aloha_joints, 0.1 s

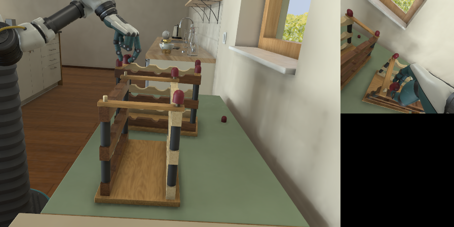R joints 16 42 111 18 -97 46, 461 -463 329, 0 0 -100, 77 -64 -1, 18, tips 15 29 124, 24 63 126, 6 62 125, -10 38 59, -21 40 53. Torso joints 441. Base. Camera 116 -1330 455, 49 81 -32, 86 -50 7
[0.275, 0.724, 1.939, 0.311, -1.694, 0.798, 0.19, 0.015, 0.029, 0.124, 0.024, 0.063, 0.126, 0.006, 0.062, 0.125, -0.010, 0.038, 0.059, -0.021, 0.040, 0.053, 0.441, 0.000, 0.000, 0.000]

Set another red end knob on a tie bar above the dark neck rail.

[0.279, 0.715, 1.944, 0.301, -1.702, 0.793, 0.03, 0.016, 0.042, 0.120, 0.023, 0.054, 0.123, 0.006, 0.057, 0.123, -0.010, 0.038, 0.059, -0.021, 0.040, 0.053, 0.441, 0.000, 0.000, 0.000]
